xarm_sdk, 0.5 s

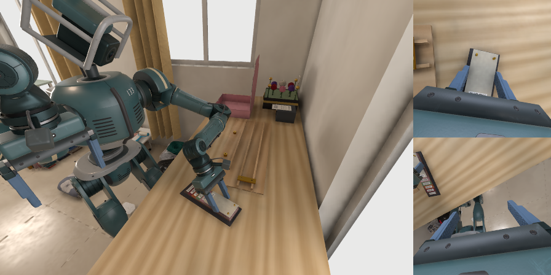R 321 -241 304, 0 0 -100, 0 -100 0, 110. L 495 58 37, 51 -3 -86, -6 -100 0, 57. Base. Camera 699 -300 563, -49 68 -54, 82 57 -3
right.set_servo_cartesian([321.3, -240.8, 304.1, -180.0, 0.0, 0.0])
right.set_gripper_position(850)
left.set_servo_cartesian([495.0, 58.1, 36.8, 179.8, -30.5, -3.3])
left.set_gripper_position(440)
base.move(0.0, 0.0, 0.0)

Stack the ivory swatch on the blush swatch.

left.set_servo_cartesian([495.0, 58.0, 33.5, 179.8, -30.5, -3.3])
left.set_gripper_position(648)
